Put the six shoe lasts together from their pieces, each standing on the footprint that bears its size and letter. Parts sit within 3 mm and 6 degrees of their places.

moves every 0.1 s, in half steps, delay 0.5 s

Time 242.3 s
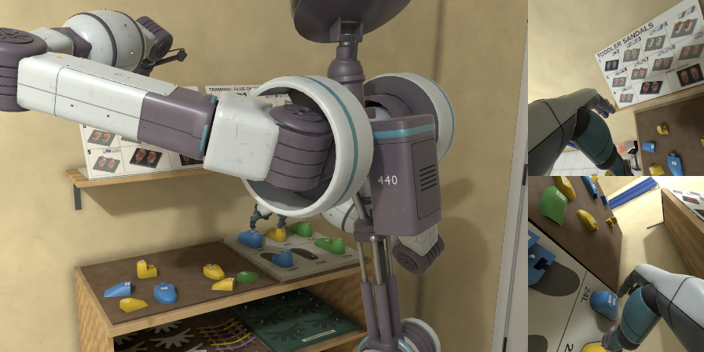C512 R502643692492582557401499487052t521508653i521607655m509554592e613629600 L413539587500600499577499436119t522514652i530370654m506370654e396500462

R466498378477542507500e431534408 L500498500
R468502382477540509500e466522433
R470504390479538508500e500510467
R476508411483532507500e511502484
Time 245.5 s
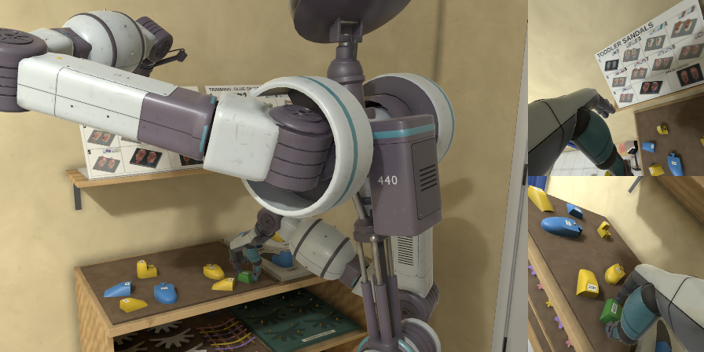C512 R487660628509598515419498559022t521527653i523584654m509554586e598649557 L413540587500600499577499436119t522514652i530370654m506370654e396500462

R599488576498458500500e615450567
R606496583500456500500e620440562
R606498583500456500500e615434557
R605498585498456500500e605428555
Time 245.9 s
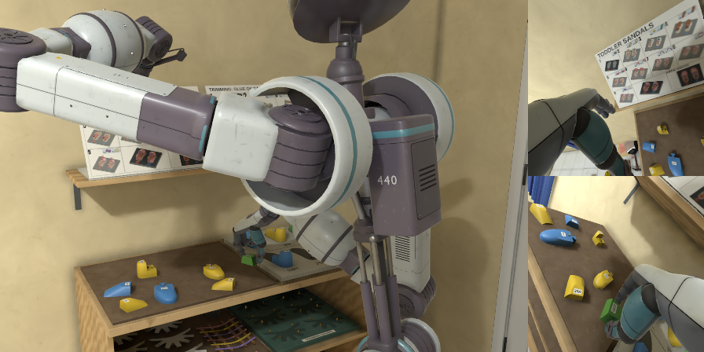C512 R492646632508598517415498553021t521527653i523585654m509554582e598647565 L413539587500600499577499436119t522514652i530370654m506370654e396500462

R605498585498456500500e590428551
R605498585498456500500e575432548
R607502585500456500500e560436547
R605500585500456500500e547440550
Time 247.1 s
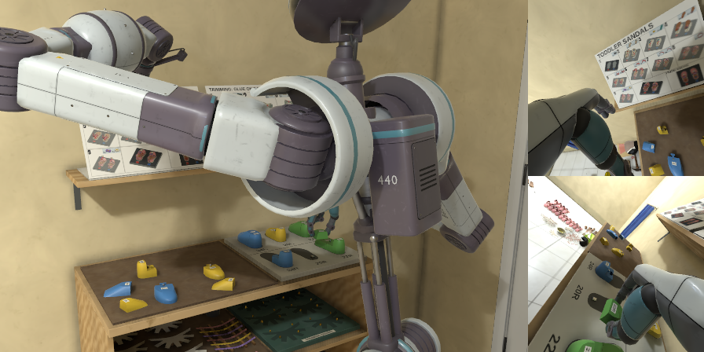C512 R553644681490598516407497464022t521527653i523585654m509555580e646612598 L413539587500600499577500436119t522514652i530370654m506370654e396500462

R502512500
R500504500
R500504500
hold
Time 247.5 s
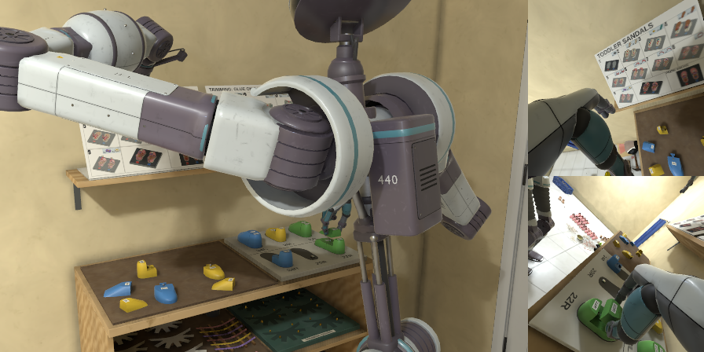C512 R564647690488598514414497450022t521527653i523585654m509555580e647605606 L413539587500600499577499436119t522514652i530370654m506370654e396499462

hold
hold
hold
hold
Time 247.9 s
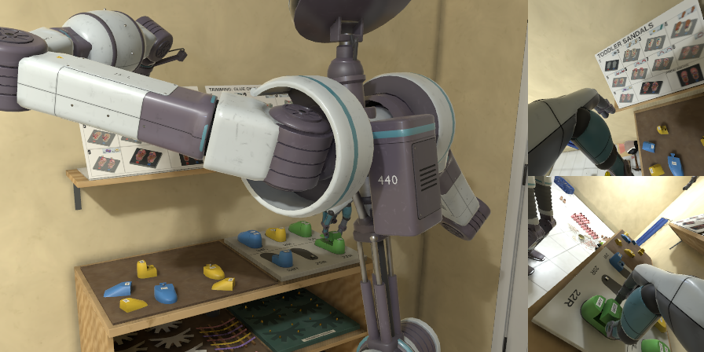C512 R564649690489598514414498450022t521527653i523585654m509555580e647606606 L413539587500600499577499436119t522514652i530370654m506370654e396499462

R502500498
R503502493502498500500
R504502489504498499500
R504504491
R501504496
R500506500
R500506500
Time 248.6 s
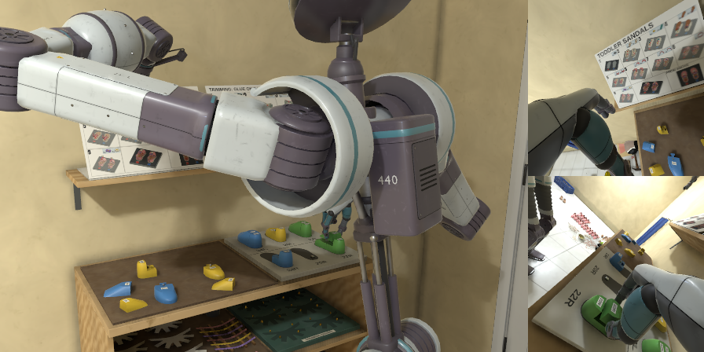C512 R564649690489598514413498450022t521527653i523585654m509555580e647606605 L413539587500600499577499436119t522514652i530370654m506370654e396499462

R500506500
R500506500
R500506500
R500506500
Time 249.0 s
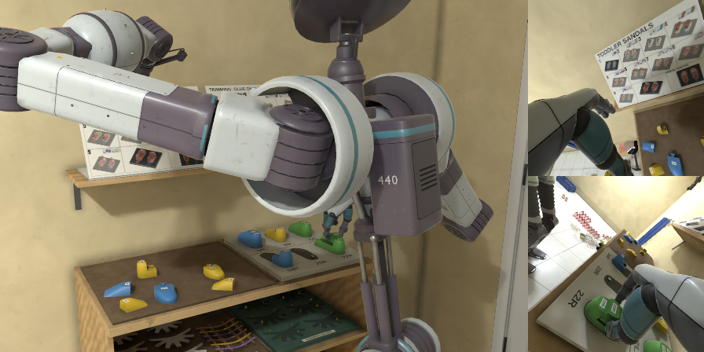C512 R565650688490598515414499449022t521527653i523585654m509555580e648606604 L413539587500600499577499436119t522514652i530370654m506370654e396500462

R500508500
R500508500
R500506500
hold
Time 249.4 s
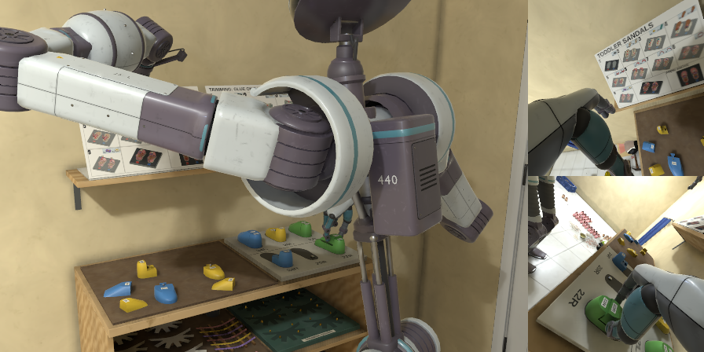C512 R565652688490598515414499449022t521527653i523585654m509555580e648606603 L413539587500600499577499436119t522514652i530370654m506370654e396500462

hold
R500504500t501511498i501489498m500501499
Rt500503500i500497500m500500499
Rt500499500i500501500m500499500
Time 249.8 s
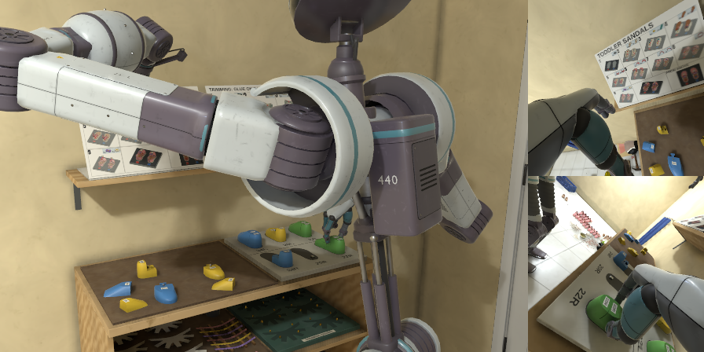C512 R565653688490598515414499449022t521527653i523585654m509555580e647607603 L413539587500600499577499436119t522514652i530370654m506370654e396500462

Rm500499501
R500502500t500499500i500501500
R500496500i500501500
R500480500t501497500i500503500
R498462498500502502500t501493500i499509500m500500505
R483454487502504502500t500491500i499511500m500500507
R462458473502508502500t500490500i499512500m500500508
R433472452504516501500t500490500i500511500m500500507
R410486436505522503500t500494500m500500506
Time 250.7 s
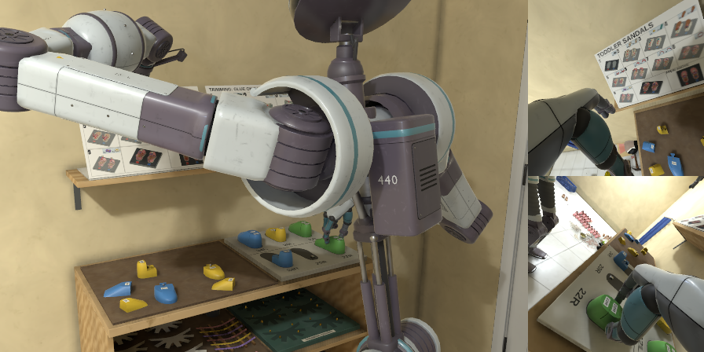C512 R565653688490598515414499449025t521525653i522587655m509555580e647607603 L413540587500600499577499436119t522514652i530370654m506370654e396500462

R395496425507524505500
R389498422507524505500e472552461
R389498422507526505500e464554462
R387500423507526505500e456554466
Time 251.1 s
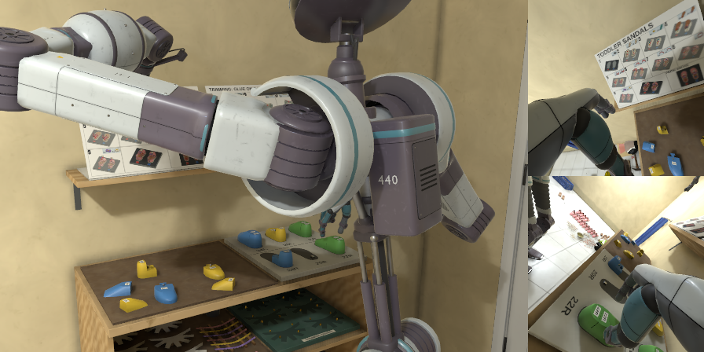C512 R562646687489598517413499451037t521518653i521597655m509554585e648606603 L414539587500600499577499436119t522514652i530370654m506370654e396499462

R387500423509526504500e449554467
R386500421509526504500e436558466
R386500421509526504500e424562464
R384500421509526504500e411564463
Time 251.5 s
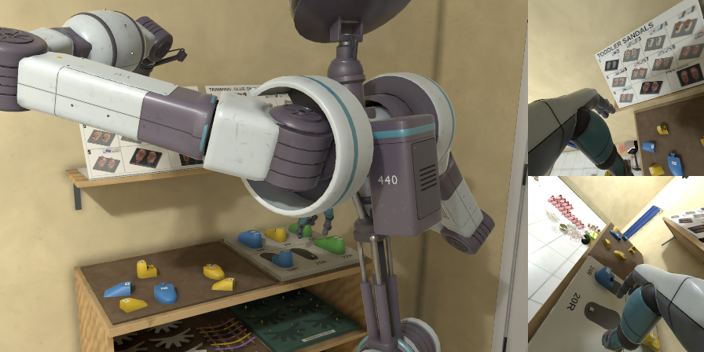C512 R541643672492597523406500467049t521510653i522605655m509554592e645614596 L413539587500600499577499436119t522514652i530370654m506370654e396500462

R386502421509524502500e398564459
R387500423508524500500e387560455
R385498423508526500500e378556451
R387500423508526500500e375550445
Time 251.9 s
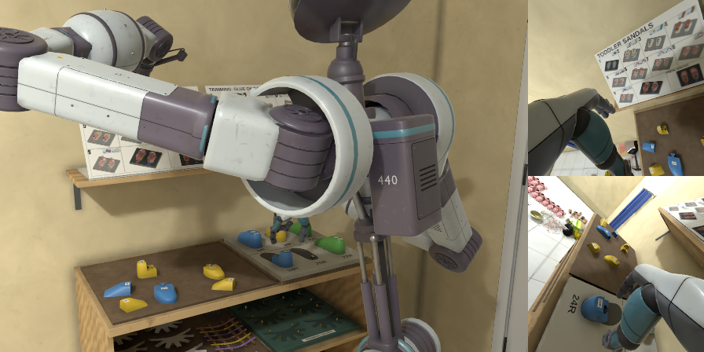C512 R518643656495595529401499485049t521510653i522606655m509554592e635625589 L413539587500600499577499436119t522514652i530370654m506370654e396500462

R386504421508526500500e372544440
R385502423510526498500e369534438
R384500421510526498500e385514474
R384500421510526498500e400494522
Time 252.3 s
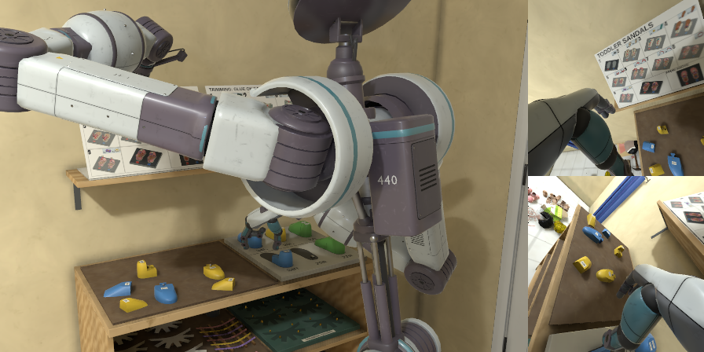C512 R495643641500594535400499504049t521510653i522606655m509554592e614638582 L413539587500600499577499436119t522514652i530370654m506370654e396500462

R387502423508524498500e402482552
R385502425507524496500e391470567
R385502425507524496500e379464557
R386500427507526496500e367470510
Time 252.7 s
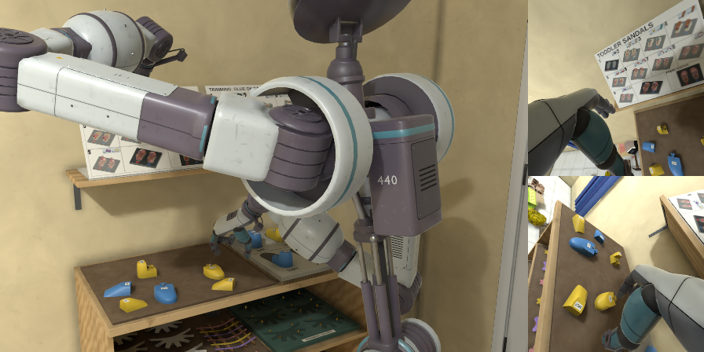C512 R472643625508591540403498523049t521510653i522606655m509554592e588647570 L413539587500600499577499436119t522514652i530370654m506370654e396500462

R387504423505526497500e363478458
R386500421505524497500e362476434
R387498423505524497500e364458460
R391502426505522497500e367436500
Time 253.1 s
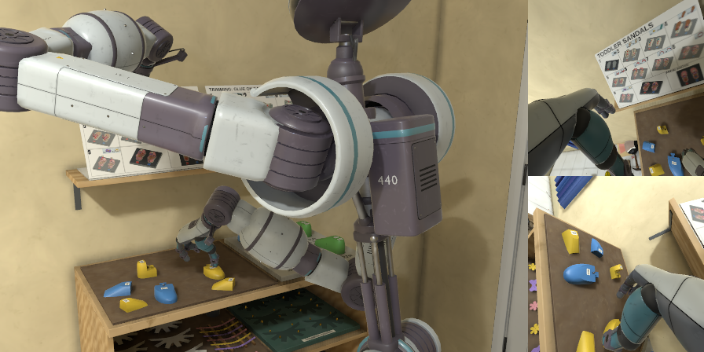C512 R449643609517589543408498540049t521510653i522606655m509554592e566644578 L414540587500600499577499436119t522514652i530370654m506370654e396500462

R409508441504520497500e385430519
R430512457502516498500e411436516
R460522473500508498500e450458516
R483526487e480476522
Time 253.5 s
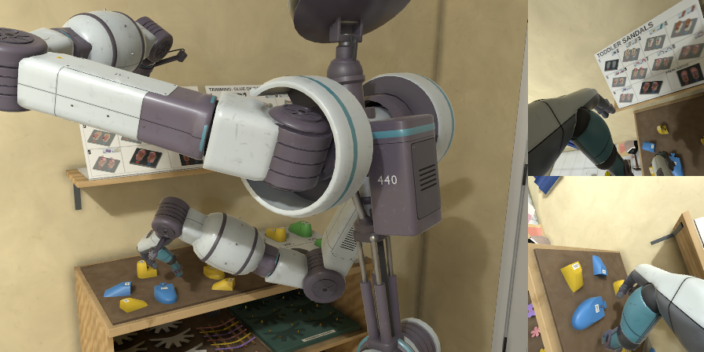C512 R426643594528585544418498557049t521510653i522606655m509554592e538638573 L413539587500600499577499436119t522514652i530370654m506370654e396499462

R498520498498500502500e498492519
hold
hold
hold
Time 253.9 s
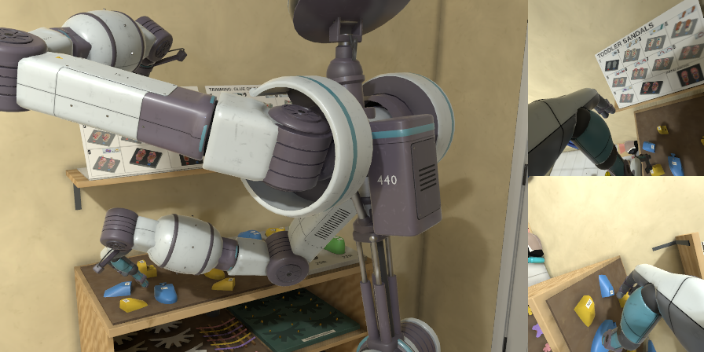C512 R408644581537583542427497569049t521510653i522606655m509554592e513625574 L413539587500600499577499436119t522514652i530370654m506370654e396499462

R500516498t500504500i500499500e500496510
R500534498t500507500i500495500e498490523
R500554500t501510500i500492500e498484531
R500562502t501511500i500490500e500490520
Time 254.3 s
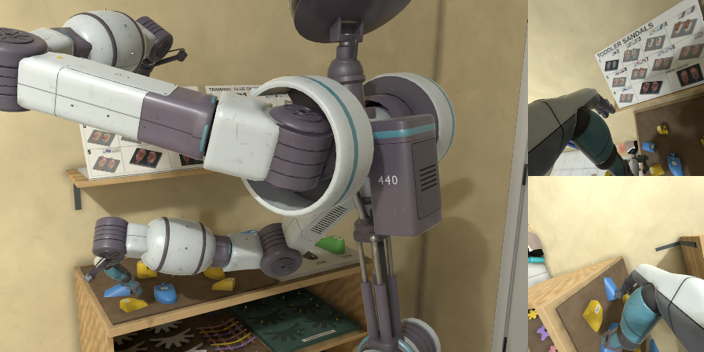C512 R405648580537583542428497569049t521510653i522606655m509554592e511622577 L414539587500600499577499436119t522514652i530370654m506370654e396500462

R500554502t500511500i500489500e505500505
R502538500t500509500i501489500e505508495
R500518498498500500500t500509500i501489500e504506497
Rt500509500i501489500
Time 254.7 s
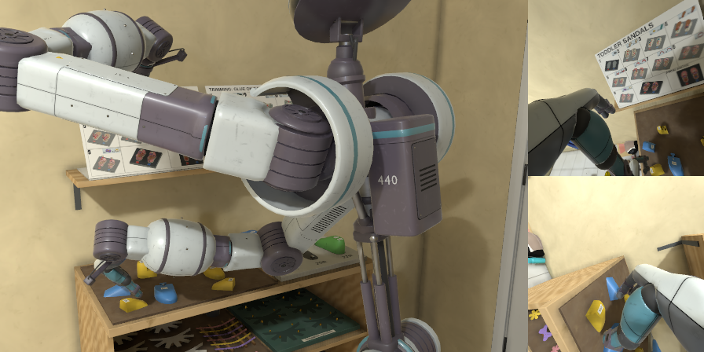C512 R405651579537583542428497569045t521513653i522604655m509554592e511621579 L413539587500600499577499436119t522514652i530370654m506370654e396500462

Rt502510500i501495500
Rt502501499i501496499
Rt503507498i502489497m500500497
Rt503513496i503483495m500499496
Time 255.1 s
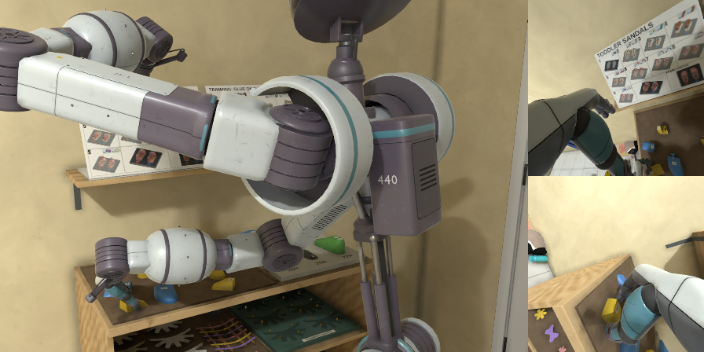C512 R405661580537583542428497569026t521526653i522591655m509554592e511620581 L413540587500600499577499436119t522514652i530370654m506370654e396500462

R502500500t503516496i503482495
R502480500t503517496m500500496
R502456502i502483496m500500496
R504432509500498500500t502515497i502485497m500500496
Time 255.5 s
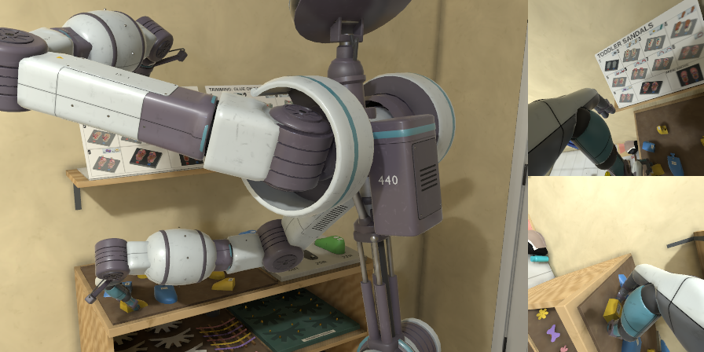C512 R405662579537583542428497570019t520530654i522586655m509554592e511620581 L414539587500600499577499436119t522514652i530370654m506370654e396500462

R514424518500496500500t501509498i501490498m500500496
R535436542500490500500t501508499i501492499m500500496e533490561
R557456570500482500500t501510499i501490498m500500496e564496585
R576480595500476498500t501512498i501488497m500501497e596502601
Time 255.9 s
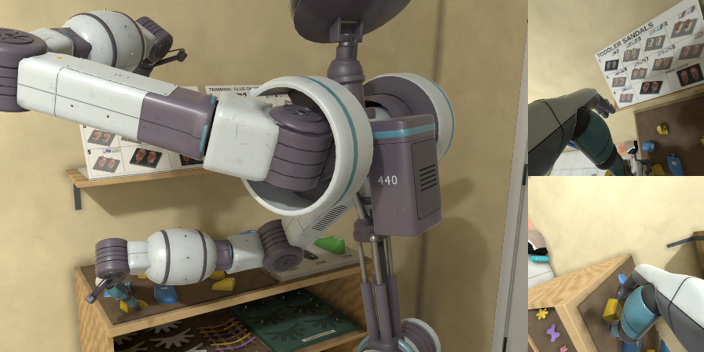C512 R406661579537583542428498570018t521530653i523583654m509554588e511620581 L413540587500600499577499436119t522514652i530370654m506370654e396500462

R584494606500474498500t502514497i502486496e616502603
R587500609500474498500t501516496i502485496m500502498e628496601
R587500607500472500500t502518496i503484496e635486595
R587500607500472500500e640476590
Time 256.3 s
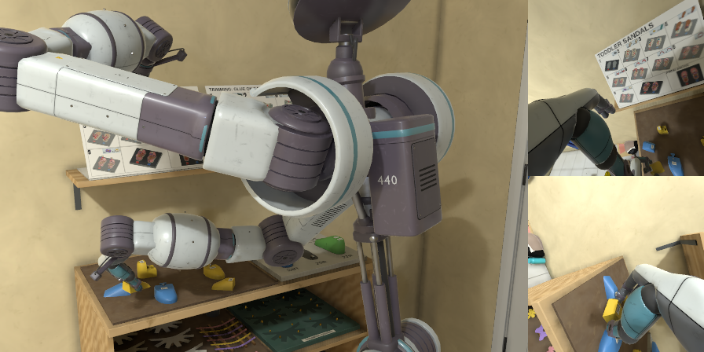C512 R408647583535583543425497567019t521529653i523584655m509554582e513618589 L413539587500600499577499436119t522514652i530370654m506370654e396500462

R589502607500472500500e643466584
R589502607498472500500e644456577
R587500609498472500500e645446571
R587500609498472500500e645436563
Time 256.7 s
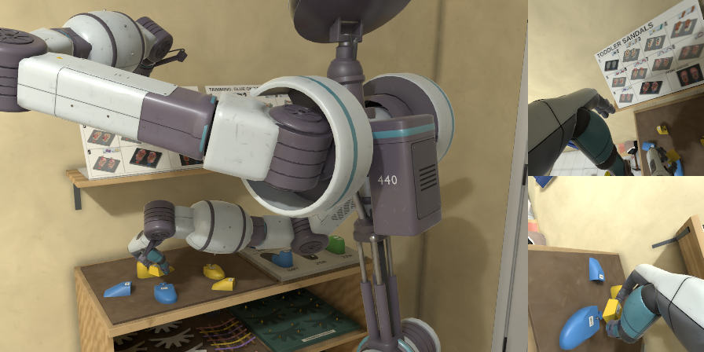C512 R424644604527583549415497552019t521530653i523583655m509555579e536618610 L413540588500600499577499436119t522514652i530370654m506370654e396500462

R587500609498472500500e643426553
R587500609498472500500e638416546
R587500611500472500500e632410537
R587502609498472500500e624406530
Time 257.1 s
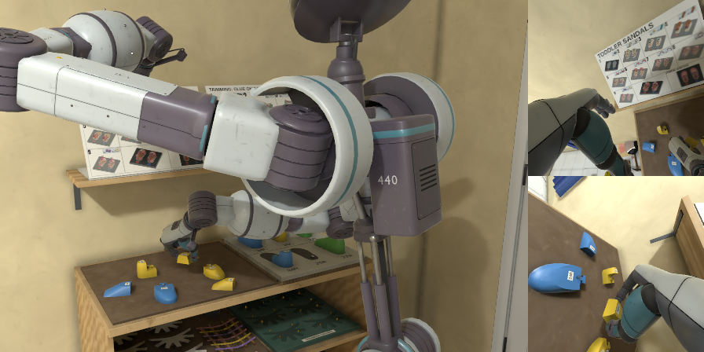C512 R441644626516583554406497533019t521530653i524583655m509556578e565611627 L413539587500600499577499436119t522514652i530370654m506370654e396500462

R587502611498472500500e615402522
R588502613498472500500e601400517
R587500611498472502500e588400511
R585502608498472500500
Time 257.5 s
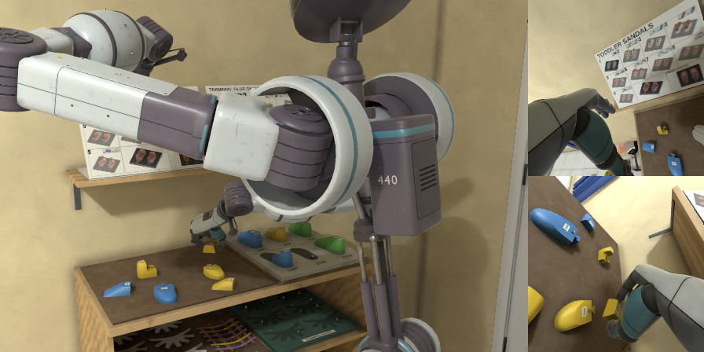C512 R458644648506583556401497514019t521530653i524583655m509556578e594597639 L413539587500600499577499436119t522514652i530370654m506370654e396499462

R580502604498474500500
R567500591498478500500
R556500577498482502500
R550500566498484500500
